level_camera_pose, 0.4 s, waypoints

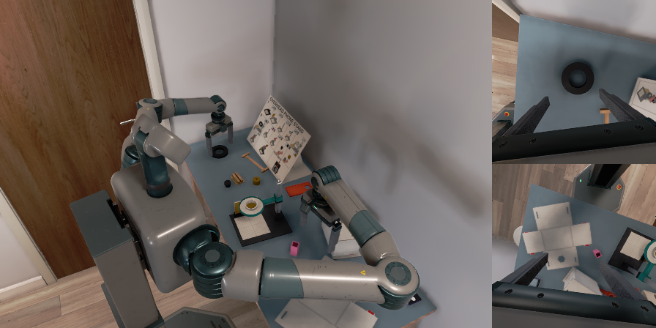R 220 1045 815, 0 100 0, -56 0 83, 128. L -153 1249 1544, 0 100 -1, 72 0 69, 124. Base. Camera 1317, -1 66 75, 100 2 0
R555761454500600500444500583128 L462812636500600499572500569124 B500500500

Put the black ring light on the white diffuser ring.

L459818646500600500566500575124
